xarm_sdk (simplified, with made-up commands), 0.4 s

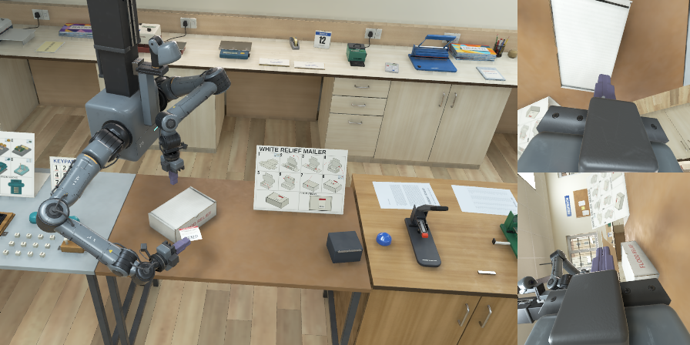R 409 -372 163, 39 92 -1, 3 -2 -100, 0. L 232 -83 201, 0 0 -100, -92 39 0, 0. Base. Camera 973 -1533 1442, -20 78 -59, 96 27 4
right.set_servo_cartesian([408.7, -371.9, 163.2, -90.4, -2.3, -22.8])
right.set_gripper_position(2)
left.set_servo_cartesian([231.6, -82.9, 200.8, -179.9, 0.1, -113.1])
left.set_gripper_position(0)
base.move(0.0, 0.0, 0.0)

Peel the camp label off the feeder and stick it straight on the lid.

right.set_servo_cartesian([371.5, -269.8, 162.9, -91.2, -3.0, -6.7])
right.set_gripper_position(0)
left.set_servo_cartesian([230.9, -84.3, 201.2, -179.9, 0.0, -113.1])
base.move(0.0, -0.1, 0.0)
